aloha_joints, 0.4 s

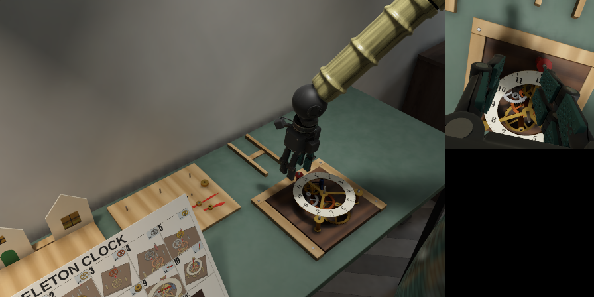R joints 121 34 25 113 -84 -37 -119, 681 -249 134, 8 1 -100, 4 -100 0, 50. Torso joints 827. Base. Camera 80 381 918, 65 -41 -64, -56 -83 -3
[2.119, 0.592, 0.442, 1.974, -1.458, -0.653, -2.080, 0.45, 0.827, 0.000, 0.000, 0.000]

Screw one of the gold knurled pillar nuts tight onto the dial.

[2.003, 0.466, 0.562, 1.777, -1.297, -0.717, -2.154, 0.45, 0.826, 0.000, 0.000, 0.000]
